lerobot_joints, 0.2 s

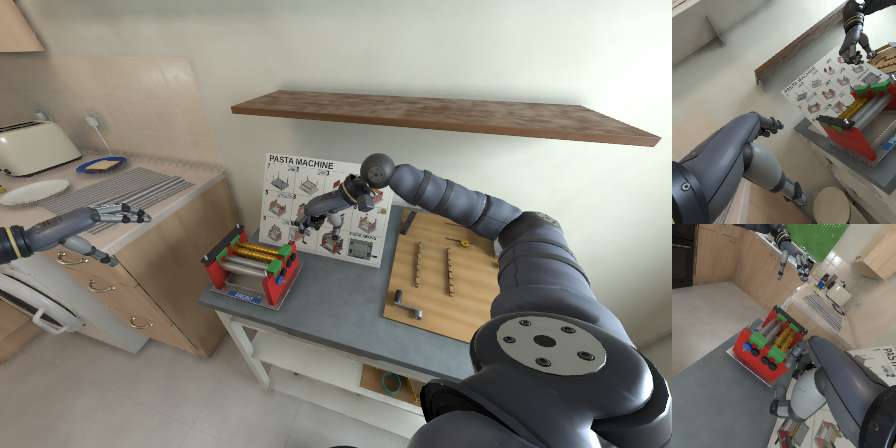R joints 56 69 -46 112 97 -61 -13, 502 -240 161, 4 17 -98, 65 75 15, 17, tips 17 24 106, 17 69 107, 6 44 74, -10 40 66, -22 39 59. L joints 66 26 -34 52 107 -71 -64, 702 140 194, 19 -54 -82, -27 78 -57, 96, tips 15 12 123, 21 -106 124, 4 -106 125, -13 -107 122, -28 -104 102. Torso joints 683. Base. Head -33 39. Camera 122 -48 546, 65 -43 -63, -55 -84 0
{"right_j1.pos": 55.7, "right_j2.pos": 68.6, "right_j3.pos": -46.3, "right_j4.pos": 111.6, "right_j5.pos": 96.9, "right_j6.pos": -60.8, "right_j7.pos": -12.5, "right_grip.pos": 18, "right_thumb_x.pos": 17.2, "right_thumb_y.pos": 24.2, "right_thumb_z.pos": 106.4, "right_index_x.pos": 17.3, "right_index_y.pos": 69.1, "right_index_z.pos": 107.3, "right_middle_x.pos": 6.0, "right_middle_y.pos": 43.7, "right_middle_z.pos": 73.9, "right_ring_x.pos": -9.9, "right_ring_y.pos": 40.4, "right_ring_z.pos": 65.8, "right_little_x.pos": -21.7, "right_little_y.pos": 38.8, "right_little_z.pos": 59.4, "left_j1.pos": 66.0, "left_j2.pos": 25.9, "left_j3.pos": -33.9, "left_j4.pos": 52.4, "left_j5.pos": 106.7, "left_j6.pos": -71.3, "left_j7.pos": -63.6, "left_grip.pos": 100, "left_thumb_x.pos": 15.1, "left_thumb_y.pos": 12.0, "left_thumb_z.pos": 123.1, "left_index_x.pos": 21.1, "left_index_y.pos": -105.7, "left_index_z.pos": 124.2, "left_middle_x.pos": 4.0, "left_middle_y.pos": -106.2, "left_middle_z.pos": 125.3, "left_ring_x.pos": -12.5, "left_ring_y.pos": -106.9, "left_ring_z.pos": 121.5, "left_little_x.pos": -28.1, "left_little_y.pos": -104.4, "left_little_z.pos": 102.2, "t1.pos": 683.5, "forward.pos": 0.0, "left.pos": 0.0, "turn_left.pos": 0.0, "pan.pos": -33.3, "tilt.pos": 38.8}

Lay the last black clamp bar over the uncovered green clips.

{"right_j1.pos": 48.6, "right_j2.pos": 81.4, "right_j3.pos": -42.6, "right_j4.pos": 113.6, "right_j5.pos": 108.9, "right_j6.pos": -56.9, "right_j7.pos": -23.9, "right_grip.pos": 18, "right_thumb_x.pos": 17.5, "right_thumb_y.pos": 25.0, "right_thumb_z.pos": 106.8, "right_index_x.pos": 17.3, "right_index_y.pos": 69.1, "right_index_z.pos": 107.3, "right_middle_x.pos": 5.8, "right_middle_y.pos": 43.9, "right_middle_z.pos": 74.1, "right_ring_x.pos": -10.0, "right_ring_y.pos": 40.4, "right_ring_z.pos": 66.0, "right_little_x.pos": -21.2, "right_little_y.pos": 39.6, "right_little_z.pos": 58.6, "left_j1.pos": 65.9, "left_j2.pos": 25.9, "left_j3.pos": -33.9, "left_j4.pos": 52.5, "left_j5.pos": 106.6, "left_j6.pos": -71.3, "left_j7.pos": -63.6, "left_grip.pos": 100, "left_thumb_x.pos": 15.1, "left_thumb_y.pos": 12.0, "left_thumb_z.pos": 123.1, "left_index_x.pos": 21.1, "left_index_y.pos": -105.7, "left_index_z.pos": 124.2, "left_middle_x.pos": 4.0, "left_middle_y.pos": -106.2, "left_middle_z.pos": 125.3, "left_ring_x.pos": -12.5, "left_ring_y.pos": -106.9, "left_ring_z.pos": 121.5, "left_little_x.pos": -28.1, "left_little_y.pos": -104.4, "left_little_z.pos": 102.2, "t1.pos": 683.5, "forward.pos": -0.1, "left.pos": 0.0, "turn_left.pos": 0.0, "pan.pos": -33.2, "tilt.pos": 38.8}
